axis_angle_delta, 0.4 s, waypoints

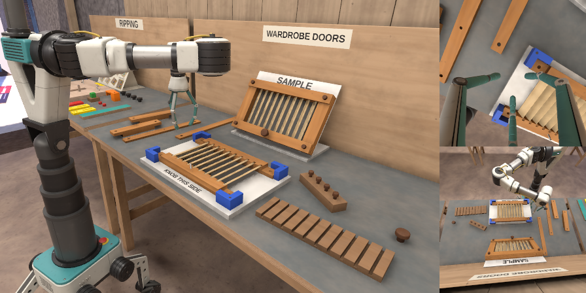R 421 -257 109, 0 0 -100, -26 -96 0, 64, tips 0 -39 200, 33 19 200, -33 19 199. Base. Camera -488 -1011 549, 77 48 -42, 53 -85 0

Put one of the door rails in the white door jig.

position: 1.2 16.2 -0.6; rotation: 0.00 -0.07 -1.00 1.6; gripper: 8.0; thumb: 0.0 -0.8 0.0; index: 0.7 0.4 0.0; middle: -0.7 0.4 0.0
base: 0.0 0.0 0.0
